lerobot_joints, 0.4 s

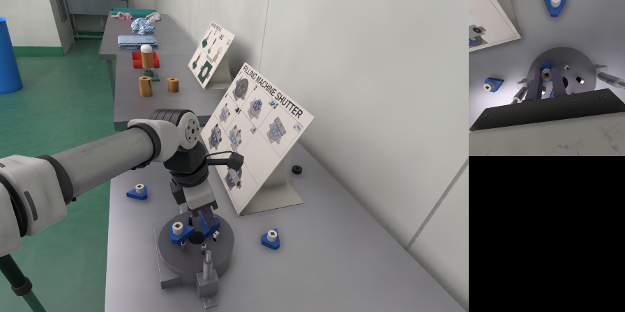R joints 57 96 -97 119 -101 69 49, 726 27 77, 27 7 -96, 27 -96 0, 19. Torso joints 685. Base. Camera 720 -371 503, 10 82 -56, 99 -6 8
{"j1.pos": 57.3, "j2.pos": 96.2, "j3.pos": -97.5, "j4.pos": 118.9, "j5.pos": -100.6, "j6.pos": 69.4, "j7.pos": 48.8, "grip.pos": 17, "t1.pos": 684.6, "forward.pos": 0.0, "left.pos": 0.0, "turn_left.pos": 0.0}

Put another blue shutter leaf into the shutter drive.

{"j1.pos": 57.0, "j2.pos": 96.3, "j3.pos": -97.6, "j4.pos": 118.7, "j5.pos": -100.3, "j6.pos": 69.7, "j7.pos": 48.7, "grip.pos": 27, "t1.pos": 684.4, "forward.pos": 0.0, "left.pos": 0.0, "turn_left.pos": 0.0}
